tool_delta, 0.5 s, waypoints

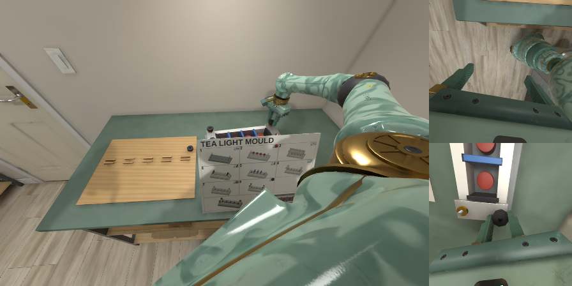R 307 499 592, 0 100 0, -46 0 89, 31. L -417 269 -9, 0 100 0, 99 0 -13, 110. Base. Head -37 49. Camera 1466, 0 75 66, 100 0 0

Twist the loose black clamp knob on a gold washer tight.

R502502500500500623469 L500499500 B500500500 E500500
